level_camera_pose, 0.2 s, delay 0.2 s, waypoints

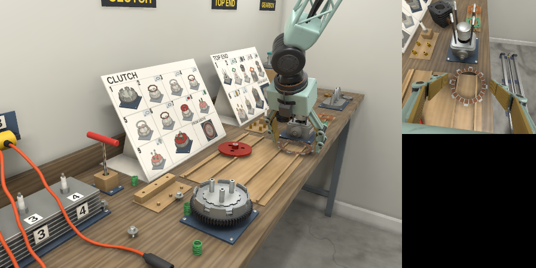R 322 397 970, 28 87 39, 81 0 -58, 131. Camera 1250, 1 36 93, 100 -2 0
R580599493528587539581500442131

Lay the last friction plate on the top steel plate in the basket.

R580600493528588539581500442131
